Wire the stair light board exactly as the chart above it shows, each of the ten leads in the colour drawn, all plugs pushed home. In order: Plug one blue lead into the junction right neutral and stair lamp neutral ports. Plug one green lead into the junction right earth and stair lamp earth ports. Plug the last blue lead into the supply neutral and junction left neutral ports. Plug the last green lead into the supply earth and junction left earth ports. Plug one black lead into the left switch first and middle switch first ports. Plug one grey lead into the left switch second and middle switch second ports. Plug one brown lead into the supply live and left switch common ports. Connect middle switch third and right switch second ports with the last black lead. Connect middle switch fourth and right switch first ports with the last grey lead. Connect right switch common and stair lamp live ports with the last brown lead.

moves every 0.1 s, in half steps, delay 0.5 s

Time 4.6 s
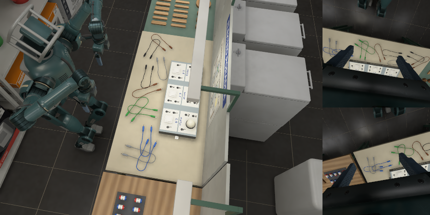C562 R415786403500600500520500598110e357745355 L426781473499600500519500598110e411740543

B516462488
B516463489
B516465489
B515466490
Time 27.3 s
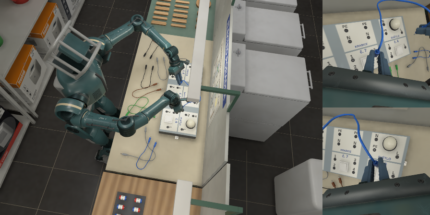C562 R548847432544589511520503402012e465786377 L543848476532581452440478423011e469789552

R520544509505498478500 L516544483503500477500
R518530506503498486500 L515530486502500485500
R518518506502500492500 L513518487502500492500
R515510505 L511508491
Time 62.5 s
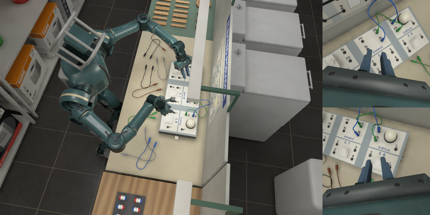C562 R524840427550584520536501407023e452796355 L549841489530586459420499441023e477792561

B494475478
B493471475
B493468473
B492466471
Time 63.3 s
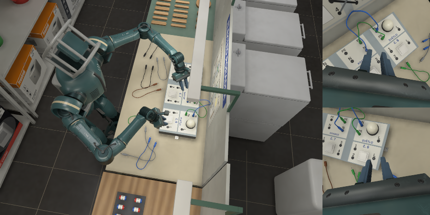C562 R513840400552584515527501404023e432796333 L544841458526586456414499449023e479792535

B491463468
B492464469
B492466470
B492468472
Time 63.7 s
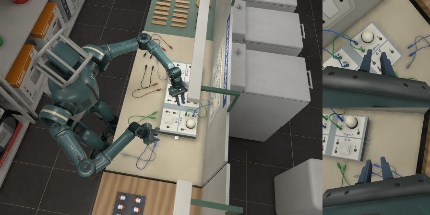C562 R500840374553584510518501402023e413796315 L536841429521586454410499457023e479792511

B493471475
B494474477
B495478480
B496481484
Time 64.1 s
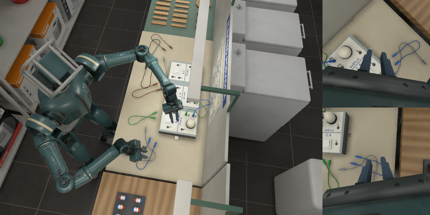C562 R484840348554584505508501400023e392796298 L526841400517586452406499466023e477792488

B497485488
B498490491
B499495495
hold
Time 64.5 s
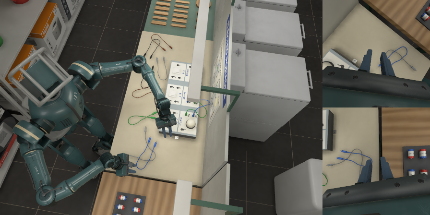C562 R470840330554584501501501400023e376796288 L515841378513586451404499473023e473792470

hold
hold
hold
R495502508501498497537 L496510505506504501500
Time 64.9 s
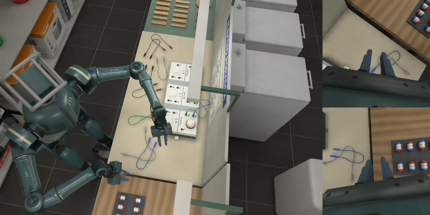C562 R463840322554584499497501400023e369796284 L510841369511586450403499476023e472792464

R492506517500496493500 L493522511514510503500
R488512526500494488500 L489530516525518503500
R483516534499490487500 L486536523537524503500
R477520542500488484500 L482538528549530503500
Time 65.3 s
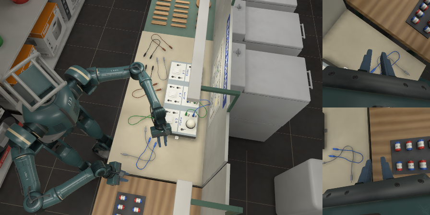C562 R464840322554584499497501400023e369796284 L510841369511586450403499476023e472792464

R475520548501488483500 L479540531558532502500
R476520545503488482500 L478538530564530498500
R479518543503488482500 L480538529567528494500
R480516540502490485500 L483546527567526491500
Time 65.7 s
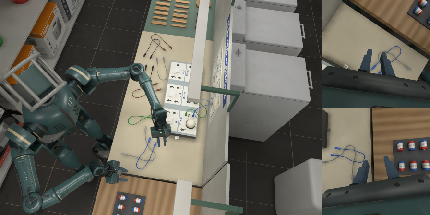C562 R462842326559580501501501400048e367798283 L508846372505592462401500486023e472792458

R481516538501490486500 L485558526565524488500
R483516534502490487500e488522500 L484572524563522485500
R486514530503492489500e487520498 L485580521558520483500
R489510523503494489500e492518502 L489582516547518485500
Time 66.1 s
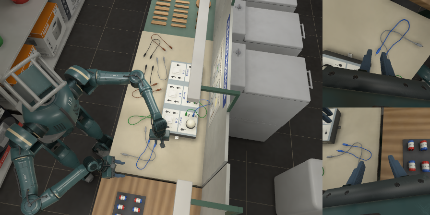C562 R457846336569572507510500400060e362805281 L504854378500600504400500509023e472790441

R491508520502494492500e491516501 L494578513535512488500
R495504510 L495566508521508492500
R496502505 L498550504510504496500
L498534501
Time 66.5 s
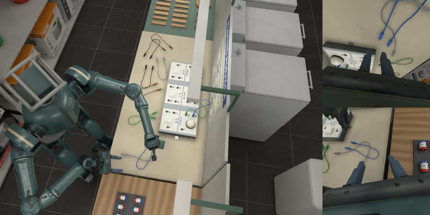C562 R453849343576564513517500401060e360810281 L501867384514586549404500527023e467797421

R501500502 L500522500
hold
hold
L500500500
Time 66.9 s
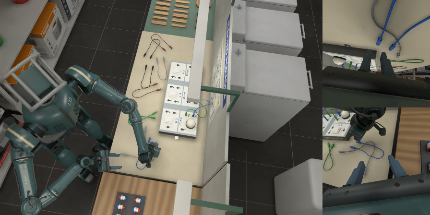C562 R451851347578560516520500402060e359813282 L499883386525571566406500535023e460808411

hold
hold
L501504502
L501506506502498499500
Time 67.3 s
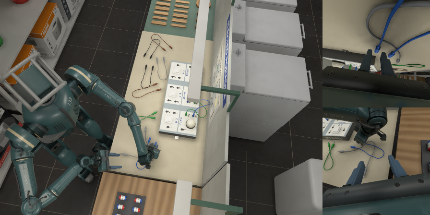C562 R451851347578560516520500402060e359813282 L499886386525571566406500535023e459810410

L501508509
L501508509500498500500
L502508508
L500510504
L500510500
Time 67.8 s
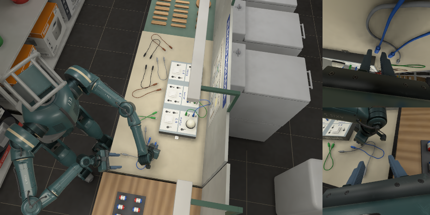C562 R451851347578560516520500402060e359813282 L500886387525571566406500535023e459811411

L500510500
L500510500
L500510500
L500500500
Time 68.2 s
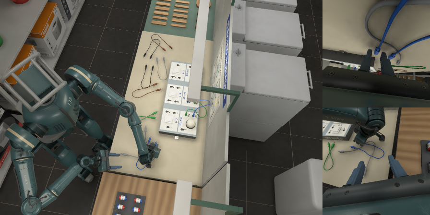C562 R451851347578560516520500402060e359813282 L500889388524571567406500534023e460812411

hold
hold
hold
hold
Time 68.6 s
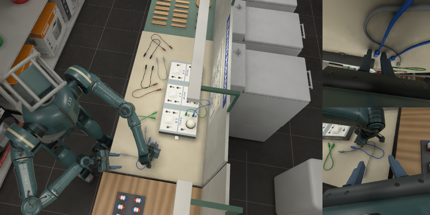C562 R451851347578560516520500402060e359813282 L500890388524570567406500534023e459813410

hold
hold
L500500500500500500477
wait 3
L500498500
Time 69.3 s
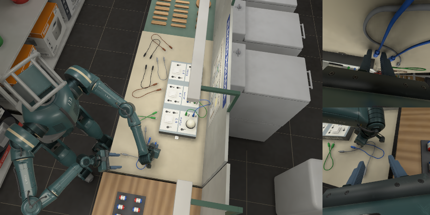C562 R451851347578560516520500402060e359813282 L500890388524571567406500534023e459813411

L500488500
L500476500498498501500
L497458502492494502500
L493440504483490506500
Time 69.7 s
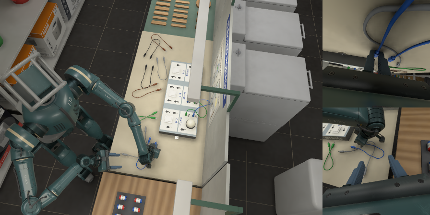C562 R451851347578560516520500402060e359813282 L500890388524571567406500534011e459813411

L489420509469484510500
R501500502 L483406510455478514500
R503502505 L478394514442470512500
R507502512500498500500 L474388516434466510500
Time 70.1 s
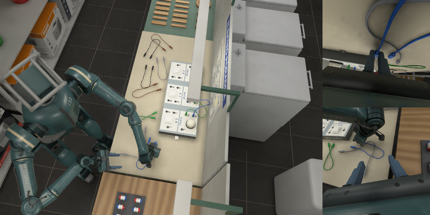C562 R451851347578560516520500402060e359813282 L499883389522574564405500531011e462809414

R513504520 L473386517430464508500
R518506529500496500500 L475384517430462505500
R526508543500494500500 L477382516433462499500
R534510556500492500500e555512529 L477380516436462495500
